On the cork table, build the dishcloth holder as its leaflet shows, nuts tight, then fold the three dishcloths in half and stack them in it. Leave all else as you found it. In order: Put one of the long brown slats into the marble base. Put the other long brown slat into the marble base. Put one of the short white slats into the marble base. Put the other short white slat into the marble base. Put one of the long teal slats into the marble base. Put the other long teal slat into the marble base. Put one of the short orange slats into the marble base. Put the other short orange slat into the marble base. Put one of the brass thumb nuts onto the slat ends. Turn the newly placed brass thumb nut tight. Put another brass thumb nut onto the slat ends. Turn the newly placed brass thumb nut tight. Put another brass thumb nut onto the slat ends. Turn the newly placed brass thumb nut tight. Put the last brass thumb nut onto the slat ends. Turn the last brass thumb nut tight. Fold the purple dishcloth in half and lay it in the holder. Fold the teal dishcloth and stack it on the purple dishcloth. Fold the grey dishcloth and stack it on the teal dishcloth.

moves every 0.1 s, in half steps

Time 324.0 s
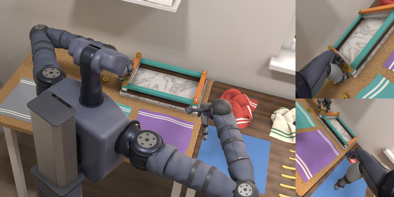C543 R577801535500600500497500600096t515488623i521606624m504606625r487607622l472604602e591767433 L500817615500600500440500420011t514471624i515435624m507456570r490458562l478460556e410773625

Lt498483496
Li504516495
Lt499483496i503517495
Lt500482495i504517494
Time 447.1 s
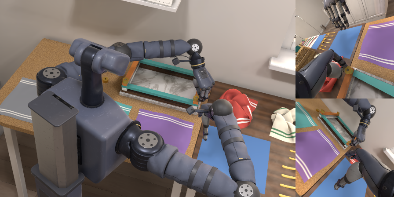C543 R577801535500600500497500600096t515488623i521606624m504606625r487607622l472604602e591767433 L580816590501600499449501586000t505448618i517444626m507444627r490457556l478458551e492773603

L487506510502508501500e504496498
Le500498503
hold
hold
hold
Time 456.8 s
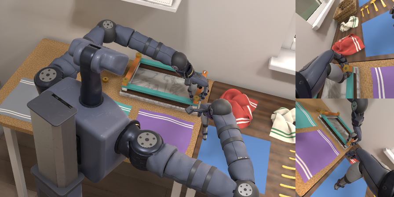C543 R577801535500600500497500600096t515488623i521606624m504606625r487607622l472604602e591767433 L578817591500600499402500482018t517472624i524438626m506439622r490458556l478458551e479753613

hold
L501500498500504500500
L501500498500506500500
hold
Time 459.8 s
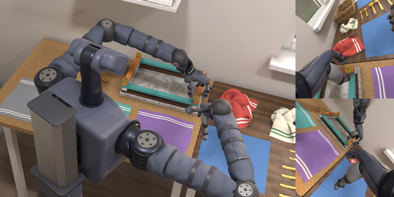C543 R577801535500600500497500600096t515488623i521606624m504606625r487607622l472604602e591767433 L578813592500600499401500485037t515480624i524427625m506427625r490460566l478461560e478753613

L497480500
L498490499
hold
hold
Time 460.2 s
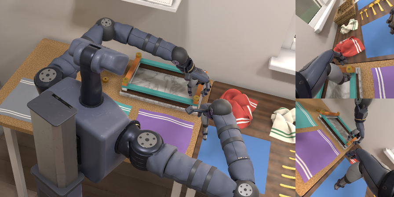C543 R577801535500600500497500600096t515488623i521606624m504606625r487607622l472604602e591767433 L578811591500600499401500485037t515480624i524427625m506427625r490460566l478461560e478751613

L491496508500496500500
L479492517500492500500
L465488528500488500500
L454484535500484500500e458474518
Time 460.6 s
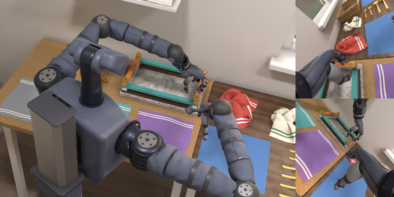C543 R577801535500600500497500600096t515488623i521606624m504606625r487607622l472604602e591767433 L573809596500600499402500478037t515480624i524427625m506427625r490460566l478461560e474750615

L445480543502480501500
L437480547502476501500
L431486545500476500500
L428492542500476500500
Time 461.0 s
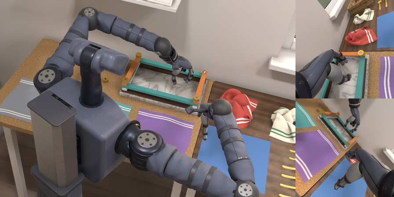C543 R577801535500600500497500600096t515488623i521606624m504606625r487607622l472604602e591767433 L558806606501600500408501461037t515480624i524427625m506427625r490460566l478461560e461745620

L425498540500476503500e436484516
L423500536500474503500e437482511
L425500533500474500500
L424502534500476500500
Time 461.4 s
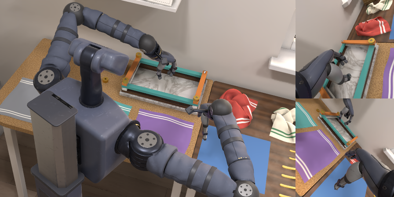C543 R577801535500600500497500600096t515488623i521606624m504606625r487607622l472604602e591767433 L542806613501600500417501444037t515480624i524427625m506427625r490460566l478461560e446742623

L423502536499476502500
L423500536499474502500
L424500534502474501500e435498502
L424502534502476501500e434500499
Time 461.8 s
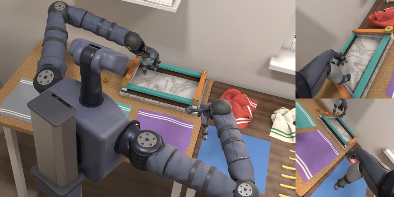C543 R577801535500600500497500600096t515488623i521606624m504606625r487607622l472604602e591767433 L525806621501600500429501429037t515480624i524427625m506427625r490460566l478461560e431743624

L423502533499476502500e434504496
L421502535499474502500e435508495
L423500536500474503500e437510493
L424502534502476501500e436514490
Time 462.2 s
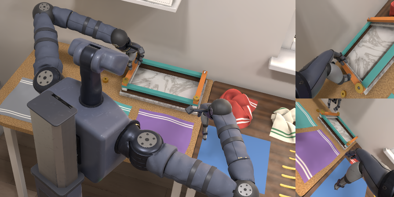C543 R577801535500600500497500600096t515488623i521606624m504606625r487607622l472604602e591767433 L507806629500600500444500417037t515480624i524427625m506427625r490460566l478461560e416745623

L424504531500476500500e436518487
L425510527500478500500e437522486
L425522520499482502500e438528484
L427532511499486502500e438532481
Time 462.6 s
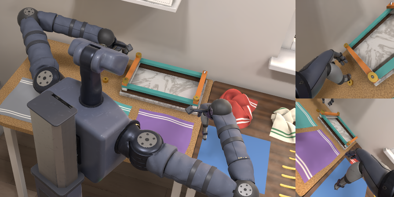C543 R577801535500600500497500600096t515488623i521606624m504606625r487607622l472604602e591767433 L491810634500600500458500409037t515480624i524427625m506427625r490460566l478461560e401750620

L434534506500488500500
L443530504502490501500
L458524502500494503500
L470516502500496500500
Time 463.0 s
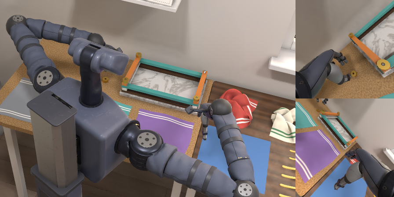C543 R577801535500600500497500600096t515488623i521606624m504606625r487607622l472604602e591767433 L480816634500600500464500407037t515480624i524427625m506427625r490460566l478461560e390757616

L486508502500498500500
hold
L500500500
hold
hold
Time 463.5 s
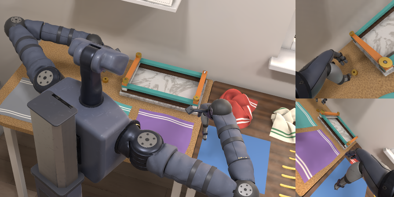C543 R577801535500600500497500600096t515488623i521606624m504606625r487607622l472604602e591767433 L478816634500600500464500407037t515480624i524427625m506427625r490460566l478461560e389758615

Lt500503501i499495501m500504498
Lt500513502i497484502m499517487
Lt500524501i496474501m499527469
Lt500528498i495474498m500524460
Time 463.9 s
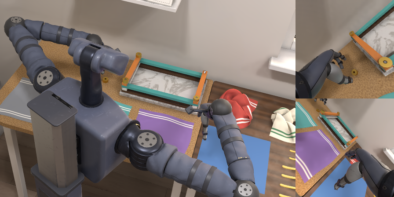C543 R577801535500600500497500600096t515488623i521606624m504606625r487607622l472604602e591767433 L478816634500600500464500407054t515497626i521406627m505450604r490460566l478461560e389758615

Lt500520497i494483496m501513466
Lt500511497
Lm501501492
Lm500499495
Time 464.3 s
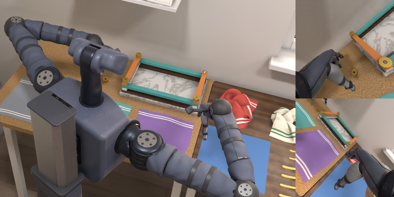C543 R577801535500600500497500600096t515488623i521606624m504606625r487607622l472604602e591767433 L478816634500600500464500407070t515512623i516397625m506458577r490460566l478461560e389758615

Lt500497501i499504501
L500502500t500488502i499512501
L498506499t500484501i500512500
L498510499i500508499
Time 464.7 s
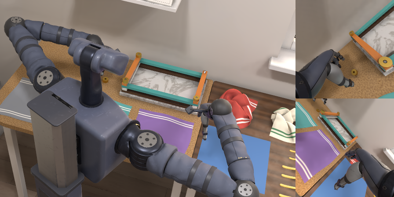C543 R577801535500600500497500600096t515488623i521606624m504606625r487607622l472604602e591767433 L478817634500600500464500407051t515499625i515409626m506456574r490460566l478461560e389758615

L497512500t500491499i500508499
L497514500t500488500i500513500
L497516500t500485500i500513500
L498518499t500487500i500511500
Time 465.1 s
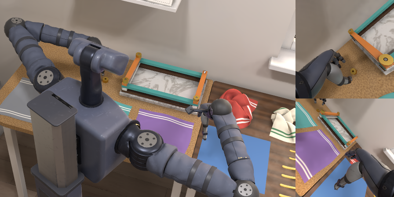C543 R577801535500600500497500600096t515488623i521606624m504606625r487607622l472604602e591767433 L478821634500600500464500407031t515485624i515422625m506456574r490460566l478461560e388759615

L498518499t500491499i501509499m500500499r500500499l501500499
L498518499t500501500i500502500m501500500r501500500l501500500
L497518500t500499500i500501500m501500500
L497518500t501488498i501513498m500500499r500500499l500500499
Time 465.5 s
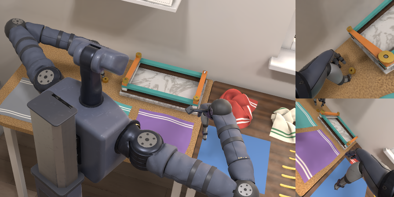C543 R577801535500600500497500600096t515488623i521606624m504606625r487607622l472604602e591767433 L477825634500600500464500407024t515481624i515427625m507456574r491460566l479461560e389760615

L498518499t500498500i500500501m499500500r499500500l500499500
L498516499t501491499i501509499m499500499r499500499l500500499
L500516500t499506501i499493501m500500501r500500501l500500501
L500516500
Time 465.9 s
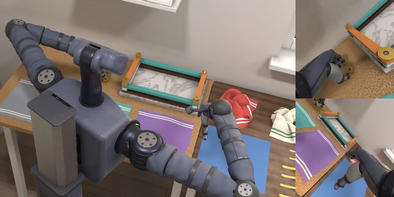C543 R577801535500600500497500600096t515488623i521606624m504606625r487607622l472604602e591767433 L477828634500600500464500407016t516475624i516432625m506457574r490460566l479461559e389761615

L500514500
L500510500
L500506500
hold
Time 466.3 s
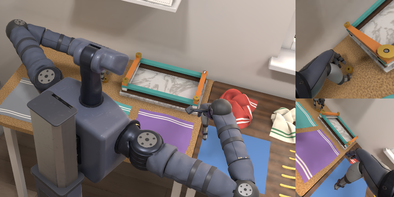C543 R577801535500600500497500600096t515488623i521606624m504606625r487607622l472604602e591767433 L477830634500600500464500407023t515480624i515427625m506456574r490460566l479461560e389762616

hold
L500500500
hold
L500502500
L500504500
L500508500
L500510500
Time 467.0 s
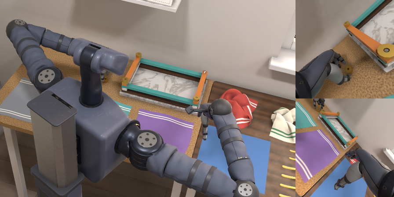C543 R577801535500600500497500600096t515488623i521606624m504606625r487607622l472604602e591767433 L477831634500600500464500407023t515480624i515427625m506456574r490460566l479461560e390762616

L500510500
L500510500
L500510500
L498508499
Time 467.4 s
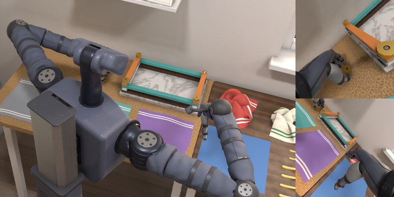C543 R577801535500600500497500600096t515488623i521606624m504606625r487607622l472604602e591767433 L477834634500600500464500407023t515480624i515427625m506456574r490460566l479461560e390763616

L498506499
L500506500
L500506500
L500504500
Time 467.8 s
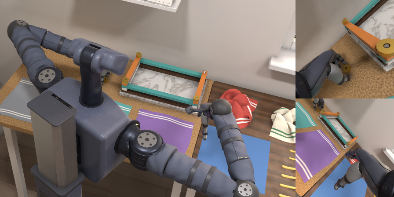C543 R577801535500600500497500600096t515488623i521606624m504606625r487607622l472604602e591767433 L477835634500600500464500407023t515480624i515427625m506456574r490460566l479461560e390763616

L500502500
hold
hold
Lt500495500i500504500
hold
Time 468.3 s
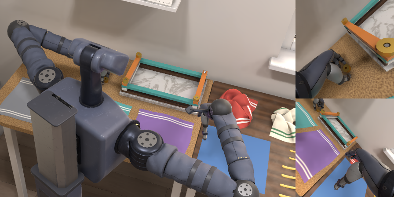C543 R577801535500600500497500600096t515488623i521606624m504606625r487607622l472604602e591767433 L477835634500600500464500407020t515478624i515429625m506456574r490460566l479461560e391763617

Lt500495500i500505500
Lt500496500i500505500
Lt500496500i500505500
Li500505500
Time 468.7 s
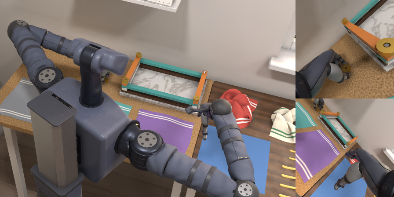C543 R577801535500600500497500600096t515488623i521606624m504606625r487607622l472604602e591767433 L477835634500600500464500407013t515473624i515434626m506456574r490460566l479461560e391763617

Lt500496500i499500500
Lt500498499i500504499
Lt500492498i501509497m500500498r500500498l500500498
Lt501488497i502515496m500500497r500500497l501500497
Lt501486496m500500497
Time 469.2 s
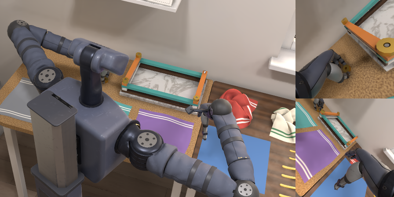C543 R577801535500600500497500600096t515488623i521606624m504606625r487607622l472604602e591767433 L477835634500600500464500407011t515472624i515436625m506456572r490460564l479461558e391763616

Lm500500497r500500497l501499497
Li502513496m500500497r500500497
Lm500500497l500500498
Lm500500497r500500497l500500498
hold
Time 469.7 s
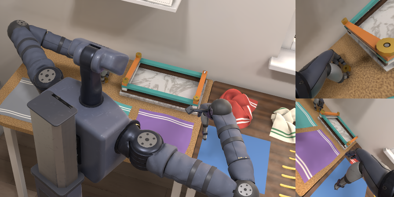C543 R577801535500600500497500600096t515488623i521606624m504606625r487607622l472604602e591767433 L477835634500600500464500407010t515472624i515436625m507456568r490460561l479460555e391763616

L501490498m500500497r500499497l500499498
L501480498
L500468500m500500497r500499498l500499498
L500456500
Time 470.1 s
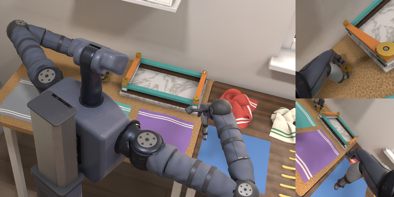C543 R577801535500600500497500600096t515488623i521606624m504606625r487607622l472604602e591767433 L477832634500600500464500407010t515472624i515436625m507456565r490459558l479459553e390762616

L500446500
L500440500m500499498r499499499l500499499
L506440499
L513444500
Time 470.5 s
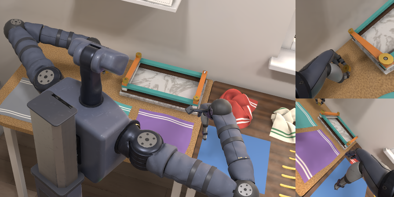C543 R577801535500600500497500600096t515488623i521606624m504606625r487607622l472604602e591767433 L478819634500600500464500407011t515472624i515436625m507455563r490458557l478458551e388760615

L527450501r500499499
L538458500
L542464498
L537468499
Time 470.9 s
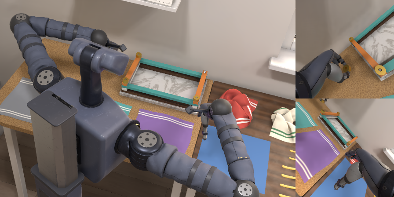C543 R577801535500600500497500600096t515488623i521606624m504606625r487607622l472604602e591767433 L485810634500600500464500407011t515472624i515436625m507455562r490458556l478458551e395755618

L526476500
L518482499
L510490500
hold
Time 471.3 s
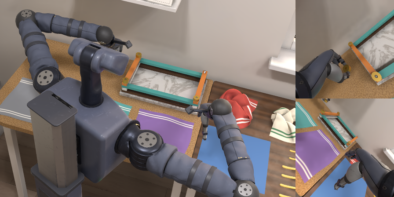C543 R577801535500600500497500600096t515488623i521606624m504606625r487607622l472604602e591767433 L489806634500600500464500407011t515472624i515436625m507455562r490458556l478458551e400752620

L500500500
hold
B501500500
B510500500
B525500500
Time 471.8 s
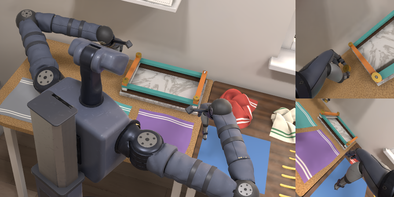C543 R577801535500600500497500600096t515488623i521606624m504606625r487607622l472604602e592767434 L490805635500600500464500407011t515472624i515436625m507455562r490458556l478458551e401752621

B537500500
B542500501
B537500501
B523500501
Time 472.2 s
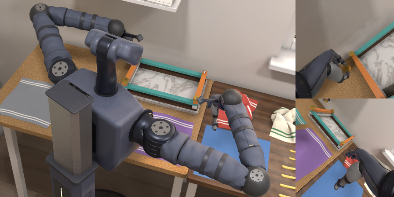C543 R589802550500600500497500600096t515488623i521606624m504606625r487607622l472604602e603767447 L502806649500600500464499407011t515472624i515436625m507455562r490458556l478458551e411752633

hold
hold
hold
hold
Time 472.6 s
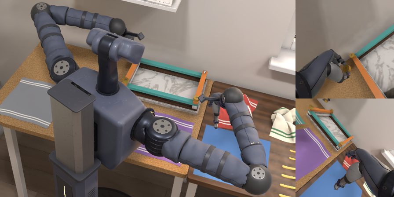C543 R589801550500600500496500600096t515488623i521606624m504606625r487607622l472604602e604767449 L502805649500600500464500407011t515472624i515436625m507455562r490458556l478458551e412752635

hold
hold
hold
hold
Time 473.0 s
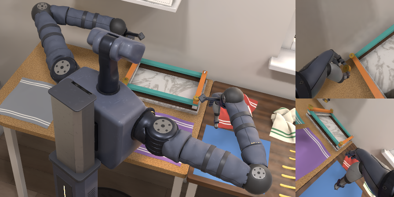C543 R589801550500600500496500600096t515488623i521606624m504606625r487607622l472604602e604767449 L502806649500600500464500407011t515472624i515436625m507455562r490458556l478458551e412752635

hold
L513500500
L527500496
L542500492500498500500
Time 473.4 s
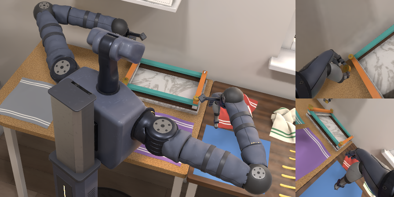C543 R589801550500600500496500600096t515488623i521606624m504606625r487607622l472604602e604767449 L505806649500600500464500407011t515472624i515436625m507455562r490458556l478458551e415751636

L555500492
L569500491500498500500
L577500490
L580500489500498500500e589482510
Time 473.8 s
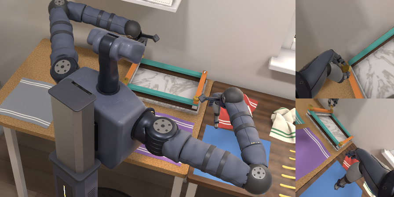C543 R590801550500600500496500600096t515488623i521606624m504606625r487607622l472604602e604767449 L519806647500600500466500406011t515472624i515436625m507455562r490458556l478458551e431748640

L580500489e590478503
L580500489501498498500
L580500489501498498500
L578500488
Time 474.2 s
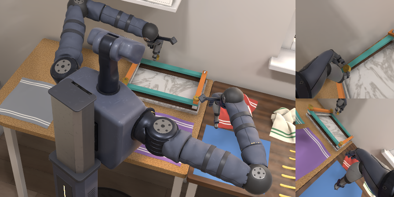C543 R590801550500600500496500600096t515488623i521606624m504606625r487607622l472604602e604767449 L537806645499600500467500406011t515472624i515436625m507455562r490458556l478458551e451745640

L578500488500498500500
L580500489501496498500
L580500489e577498480
L578500488501498498500
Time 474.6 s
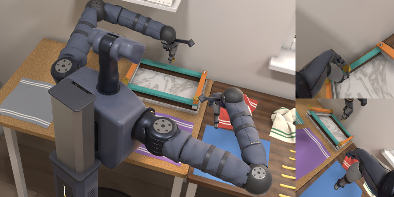C543 R590801550500600500496500600096t515488623i521606624m504606625r487607622l472604602e604767449 L555806643500600500469500405011t515472624i515436625m507455562r490458556l478458551e469745637

L578500488500498500500
L580500489498498499500
L579500491
L577504490501498498500
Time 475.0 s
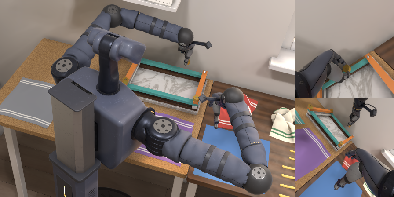C543 R590801550500600500496500600096t515488623i521606624m504606625r487607622l472604602e604767449 L572807641499600499470499404011t515472624i515436625m507455562r490458556l478458551e485748631

L577508490e570514456
L570510489e566514455
L560506492
L545504495
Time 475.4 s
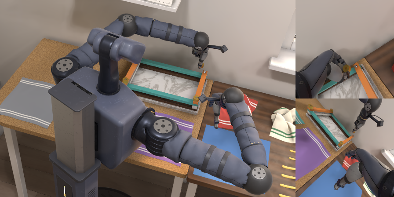C543 R590801550500600500496500600096t515488623i521606624m504606625r487607622l472604602e604767449 L588808639499600500471499404011t515472624i515436625m507455562r490458556l478458551e500752621

L531504496
L515502497
hold
hold
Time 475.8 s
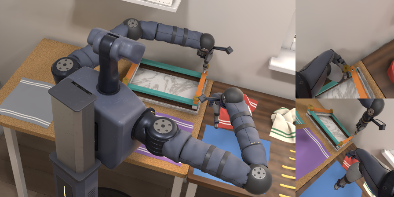C543 R590801550500600500496500600096t515488623i521606624m504606625r487607622l472604602e604767449 L592809638500600500471500404011t515472624i515436625m507455562r490458556l478458551e504753618

hold
hold
hold
L500500500e500510503
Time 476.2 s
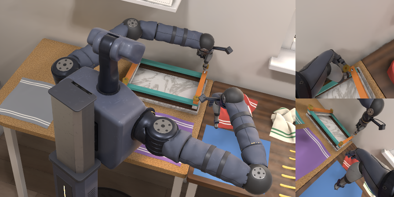C543 R590801550500600500496500600096t515488623i521606624m504606625r487607622l472604602e604767449 L592809638500600500471500404011t515472624i515436625m507455562r490458556l478458551e503753618

L500504500e499516504
L500510500e499520504
L500510500e500516503
L500510500e502512501
